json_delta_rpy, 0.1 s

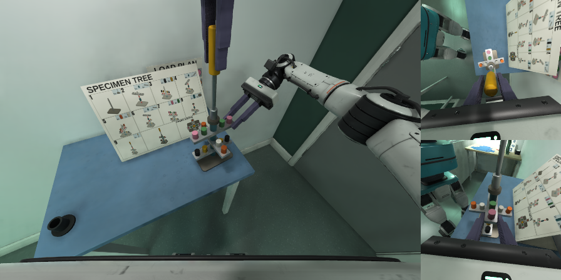R 530 -75 957, -43 69 -57, 85 53 0, 36. L 490 -11 1182, 0 -1 -100, 88 48 -1, 39. Base. Head 0 50. Camera 147 0 1307, 65 0 -76, 0 -100 0

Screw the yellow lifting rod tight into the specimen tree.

{"right": {"grip": 0.21}, "left": {"grip": 0.12}}
